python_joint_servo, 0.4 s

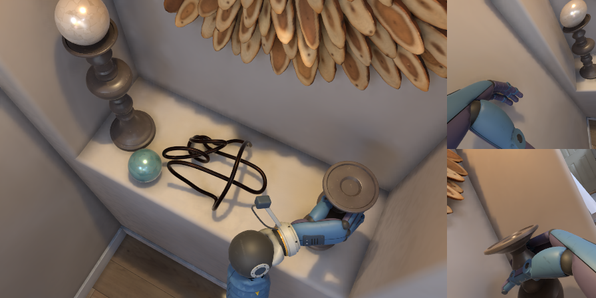R joints 19 23 33 128 -45 -78 94, 487 -795 262, 65 -74 -21, -68 -68 28, 21, tips 14 13 145, 24 55 143, 6 42 139, -10 54 138. L joints 159 18 -126 97 118 -64 64, 633 -18 515, 0 0 -100, -100 0 0, 116, tips 15 27 139, 23 -111 142, 6 -111 142, -11 -112 137. Torso joints 357. Camera 271 -491 1045, 42 -11 -90, -28 -96 -2
right.servo_j([0.339, 0.406, 0.583, 2.231, -0.793, -1.367, 1.637])
right.gripper.move(0.021)
right.move_thumb(0.014, 0.013, 0.145)
right.move_index(0.024, 0.055, 0.143)
right.move_middle(0.006, 0.042, 0.139)
right.move_ring(-0.010, 0.054, 0.138)
left.servo_j([2.783, 0.314, -2.193, 1.701, 2.061, -1.117, 1.113])
left.gripper.move(0.116)
left.move_thumb(0.015, 0.027, 0.139)
left.move_index(0.023, -0.111, 0.142)
left.move_middle(0.006, -0.111, 0.142)
left.move_ring(-0.011, -0.112, 0.137)
torso.move(0.357)

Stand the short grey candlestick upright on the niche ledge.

right.servo_j([0.302, 0.386, 0.586, 2.228, -0.821, -1.335, 1.684])
right.gripper.move(0.005)
right.move_thumb(0.018, 0.030, 0.146)
right.move_index(0.021, 0.038, 0.136)
right.move_middle(0.005, 0.041, 0.139)
right.move_ring(-0.011, 0.052, 0.138)
left.servo_j([2.782, 0.314, -2.193, 1.702, 2.060, -1.116, 1.114])
